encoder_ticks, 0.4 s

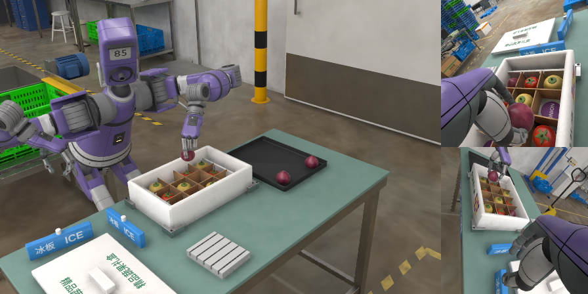R joints 145 99 -76 109 122 -93 -32, 359 -391 233, 0 0 -100, 62 78 0, 32, tips 15 23 124, 21 70 126, 4 70 126, -13 70 122. L joints 137 51 -89 125 90 -59 30, 448 47 152, -7 -6 -100, -65 76 -1, 26, tips 15 -18 124, 15 -75 125, 7 -44 63, -10 -42 56. Torso joints 300. Base. Camera 1586 -831 905, -66 60 -46, 69 72 -4
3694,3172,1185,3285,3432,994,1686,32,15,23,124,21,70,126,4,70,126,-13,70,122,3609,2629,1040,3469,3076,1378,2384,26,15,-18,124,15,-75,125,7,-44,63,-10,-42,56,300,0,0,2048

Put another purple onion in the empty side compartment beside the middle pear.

3694,3172,1184,3287,3431,996,1686,32,15,23,124,21,70,126,4,70,126,-13,70,122,3592,2497,997,3504,2903,1383,2641,11,16,-30,122,16,-63,123,7,-44,63,-10,-41,56,301,0,0,2048
